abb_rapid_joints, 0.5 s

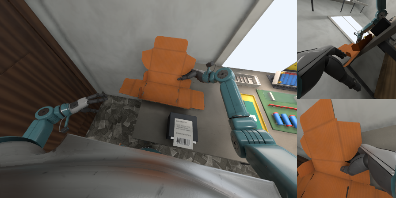R joints 43 17 -21 74 66 -64 39, 598 -88 845, -20 86 -47, 93 2 -36, 1, tips 15 37 124, 21 56 125, 4 51 126. L joints -22 30 26 100 124 -66 -96, 345 325 808, 46 -55 -70, -45 53 -72, 96, tips 16 12 123, 21 -104 125, 5 -107 125. Torso joints 265. Base. Camera 151 14 1303, 50 10 -86, 20 -98 0
T_ROB_R: MoveAbsJ [42.9,17.2,-20.5,73.5,65.9,-63.8,38.7], vmax, fine, tool0;
T_ROB_R: g_MoveTo 1.3;
T_ROB_R: Set_thumb [15.3,36.9,124.4];
T_ROB_R: Set_index [21.1,55.6,125.5];
T_ROB_R: Set_middle [4.1,50.9,125.7];
T_ROB_L: MoveAbsJ [-22.5,29.5,26.5,100.4,124.0,-66.4,-95.9], vmax, fine, tool0;
T_ROB_L: g_MoveTo 96.0;
T_ROB_L: Set_thumb [15.5,12.4,122.9];
T_ROB_L: Set_index [21.3,-104.3,124.7];
T_ROB_L: Set_middle [4.5,-107.0,125.0];
Set_torso [264.8];
Set_base [0.0,0.0,0.0];

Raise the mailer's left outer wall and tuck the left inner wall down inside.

T_ROB_R: MoveAbsJ [35.4,19.5,-19.8,82.9,66.6,-54.6,32.3], vmax, fine, tool0;
T_ROB_R: g_MoveTo 0.0;
T_ROB_R: Set_thumb [19.6,72.7,106.0];
T_ROB_R: Set_index [19.2,32.2,113.9];
T_ROB_R: Set_middle [5.3,37.6,118.9];
T_ROB_L: MoveAbsJ [-22.5,29.5,26.4,100.3,124.0,-66.4,-95.9], vmax, fine, tool0;
T_ROB_L: Set_thumb [15.5,12.5,122.7];
T_ROB_L: Set_index [21.4,-106.1,124.5];
T_ROB_L: Set_middle [4.4,-106.8,125.0];
Set_base [0.0,-0.1,0.0];
